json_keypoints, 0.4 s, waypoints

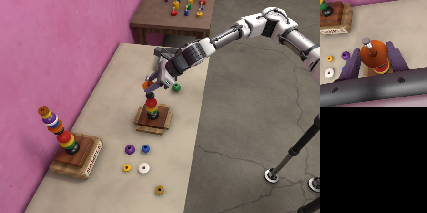R 880 -32 969, 75 12 -65, 15 -99 -1, 48. Base. Camera 665 562 1612, 18 -60 -78, -98 -20 -7
{"arm": {"points": [789.3, -45.7, 1047.3, 874.5, 1.9, 969.6, 884.6, -65.1, 969.3]}, "base": [0.0, 0.0, 0.000]}

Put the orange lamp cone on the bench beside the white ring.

{"arm": {"points": [788.7, -43.6, 1133.8, 874.4, 0.0, 1056.2, 883.4, -58.8, 1055.8]}, "base": [-0.2, -0.2, 0.000]}
